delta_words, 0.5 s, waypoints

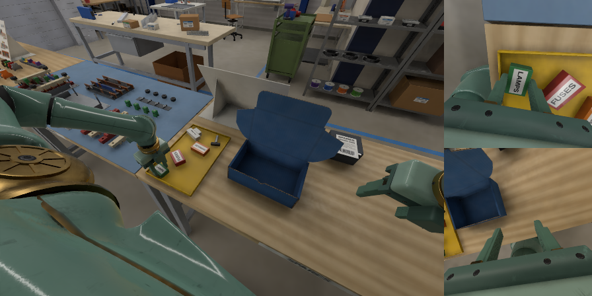R 306 304 140, 9 93 36, 83 13 -55, 60. L -245 546 390, 0 100 0, 62 0 78, 38. Base. Head 36 48. Camera 1424, 0 74 67, 100 0 0

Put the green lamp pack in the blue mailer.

R right 0 L right 58 up 68 near 10 tipaway 0 close 38 B500500500
